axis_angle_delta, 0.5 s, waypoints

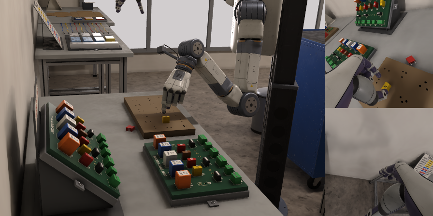R 613 -64 327, 0 0 -100, 100 0 0, 96, tips 15 -12 123, 21 106 124, 4 106 125, -13 107 122, -28 104 102. L 335 526 77, 17 -2 -98, -14 -99 0, 17, tips 16 -24 124, 15 -69 126, 6 -43 74, -10 -40 66, -21 -39 60. Base. Camera 149 1815 554, 14 -93 -35, -99 -17 4

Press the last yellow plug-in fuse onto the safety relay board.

right position: 0.0 0.0 0.0; rotation: 0.44 0.89 -0.10 0.1
left position: 0.2 -0.1 -0.4; rotation: -0.06 0.52 0.85 32.7; gripper: 1.7; thumb: 0.0 0.1 0.0; index: -0.1 0.0 0.0; middle: 0.0 0.0 0.0; ring: 0.0 0.0 0.0; little: 0.1 0.0 0.0
base: 0.0 0.0 0.0
